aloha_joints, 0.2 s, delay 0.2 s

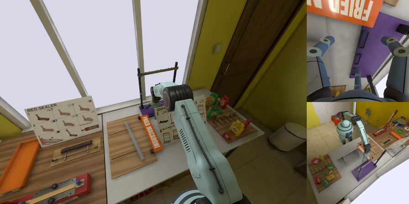R joints 6 61 62 0 44 10, 686 -73 869, 17 -3 -99, 95 -27 17, 120, tips 0 -69 147, 60 35 147, -57 33 147. Torso joints 318. Base. Camera 47 181 1578, 70 -26 -66, -35 -94 0
[0.101, 1.056, 1.074, -0.003, 0.768, 0.183, 0.85, 0.000, -0.069, 0.147, 0.060, 0.035, 0.147, -0.057, 0.033, 0.147, 0.318, 0.000, 0.000, 0.000]

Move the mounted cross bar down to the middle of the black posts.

[0.014, 1.034, 1.125, -0.084, 0.793, 0.499, 0.76, 0.000, -0.064, 0.147, 0.053, 0.031, 0.147, -0.051, 0.030, 0.147, 0.318, 0.000, 0.000, 0.000]
